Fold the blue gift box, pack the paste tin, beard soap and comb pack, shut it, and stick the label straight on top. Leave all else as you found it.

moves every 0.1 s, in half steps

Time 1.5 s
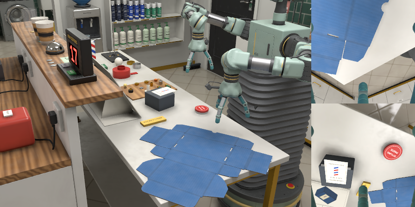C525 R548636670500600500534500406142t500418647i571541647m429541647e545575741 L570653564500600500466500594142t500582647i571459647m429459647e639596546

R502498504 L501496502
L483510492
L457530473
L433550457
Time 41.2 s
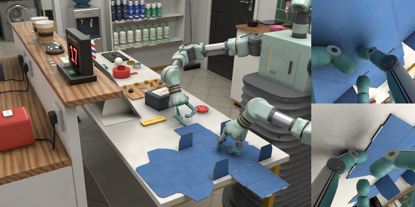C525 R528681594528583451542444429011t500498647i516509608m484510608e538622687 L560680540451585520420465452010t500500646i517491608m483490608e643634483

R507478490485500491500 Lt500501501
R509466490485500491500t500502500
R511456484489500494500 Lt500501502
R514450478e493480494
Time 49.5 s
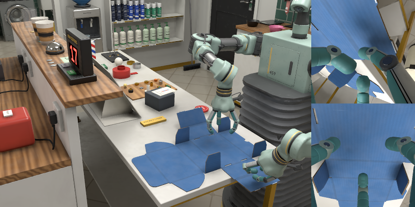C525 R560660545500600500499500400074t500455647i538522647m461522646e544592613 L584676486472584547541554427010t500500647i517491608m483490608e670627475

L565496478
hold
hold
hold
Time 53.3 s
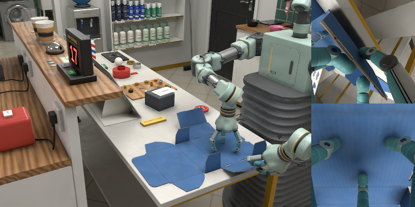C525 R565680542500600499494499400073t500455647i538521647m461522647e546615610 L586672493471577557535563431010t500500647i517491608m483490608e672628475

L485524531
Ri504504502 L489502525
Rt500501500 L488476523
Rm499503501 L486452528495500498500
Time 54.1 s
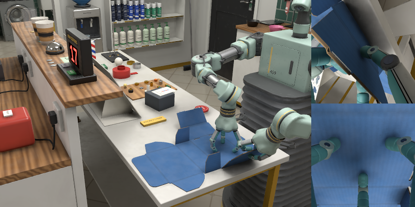C525 R565680542500600499494499400073t500455647i538522647m461522647e546615610 L580663505474582550537557426012t500504648i517490609m483490609e666626475

Ri505505501 L467458565486500493500t500494497
L470468561489500494500t500492496
Rm498503501 L474472551491500495500t500491495i500501499
L489454525t500489494
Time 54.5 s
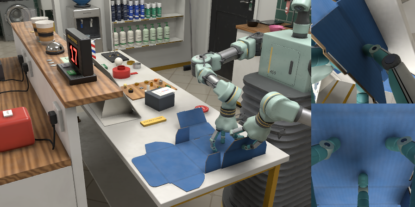C525 R565680542500600499494499400073t500455647i538522646m461522647e546615610 L576659514478587544539550423016t500508650i517489609m483489609e657624476

L505430496502500499500m501502499
Ri506506502 L524410476t500487493m501502498
Rm498503501 L544406476507500501500t500482491i499502498
L577430501507498501500t500486492
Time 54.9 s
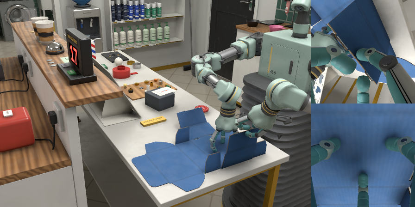C525 R565680542500600499494499400073t500455647i538522646m461523646e546615610 L580645511477586546539551423012t500495644i516491608m484491608e658618474

L605460530t500493496i499500500m499500500
Ri506506501 L626484552506498499500t500500501i500500501m500499501
Rt500499500 L632500562506498499500t500506504
L619532566508498499500t500508505
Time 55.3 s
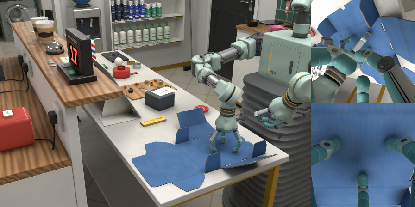C525 R565680542500600499494499400073t500455646i538522646m461523646e546615610 L599643519476584548540554426012t500495644i516491608m484490608e674616472

Ri507506501 L600568568
L580598567508500499500
L561614565
Ri507506502m497502501 L531622565507500501500t500501500
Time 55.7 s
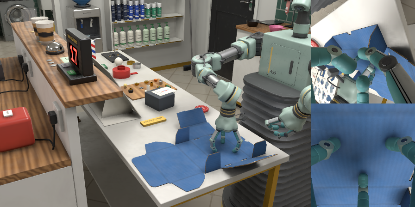C525 R565680542500600499494499400073t500455646i538522646m461523646e546615610 L612658529476583551541556428009t500499647i516491608m484490608e690619474

L501618561507498501500
L487586545
Ri508507502 L488546527
L494516511
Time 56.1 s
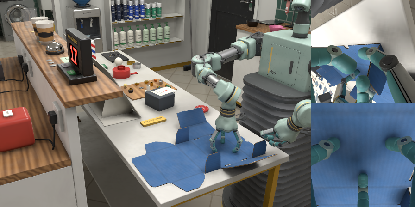C525 R565680542500600499494499400073t500455646i538522646m461522646e546615610 L611671536475581553541558430009t500500647i516491608m484490608e689627476

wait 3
Rt500499501m497503502
Ri509507502
L497500499
Ri509508502
hold
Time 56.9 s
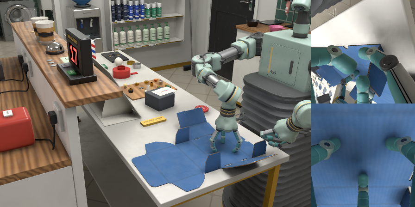C525 R565680542500600499494499400073t500455647i538522647m461522647e546615610 L611672536475581553541558430009t500500647i516491608m484490608e689628476

Ri509508501
hold
Ri510508501
Rm496503501
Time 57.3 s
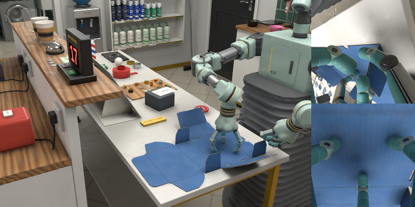C525 R565680542500600499494499400076t500455647i541524647m461522647e546615610 L610672536475581553541558430009t500500647i516491608m484490608e689628476

Ri507506501 L493498503499500503500
Ri506505501 L479498507496500506500
Ri505504501 L472496506495502509500
Ri504503501 L470494500498502510500
